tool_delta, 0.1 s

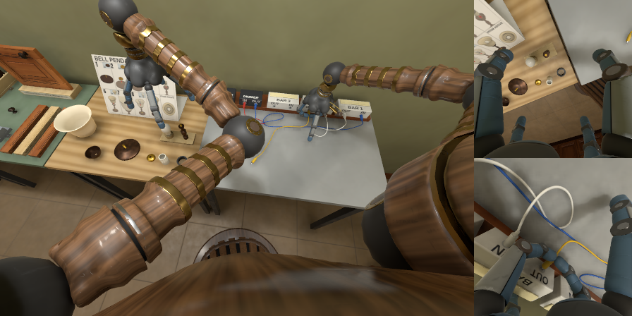R 375 765 653, 2 99 10, -99 0 15, 1, tips 0 -4 163, 134 0 167, 0 16 162, -138 0 164. L -278 513 515, 0 100 0, 98 0 18, 195, tips 0 110 179, 110 0 179, 0 -110 179, -110 0 179. Base. Camera 800, 0 88 47, 100 0 0

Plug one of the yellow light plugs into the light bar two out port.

R494500497500496500499t500503497i492500505m498495497r508500506 L500500500 B500500500
